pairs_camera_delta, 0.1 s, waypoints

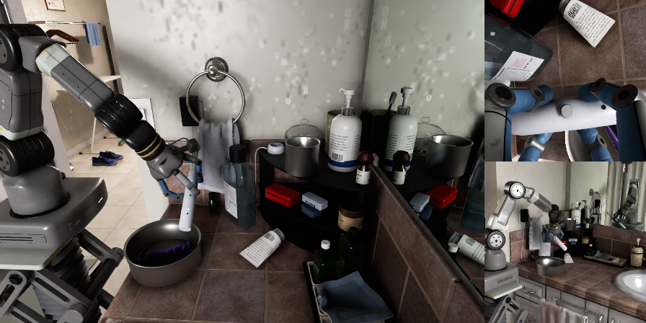R -119 59 707, 51 64 57, -70 70 -16, 35, tips 0 -24 121, 25 0 122, 0 25 122, -23 0 121. Camera 1389, -4 -92 -40

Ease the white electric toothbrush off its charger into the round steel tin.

position x=-36 y=+30 z=+11 rotation rx=-5.1 ry=-6.7 rz=+3.5 grip=-15 thumb thumb_x=+0 thumb_y=+10 thumb_z=-4 index index_x=-20 index_y=+2 index_z=-9 middle middle_x=+2 middle_y=-19 middle_z=-8 ring ring_x=+17 ring_y=+2 ring_z=-7
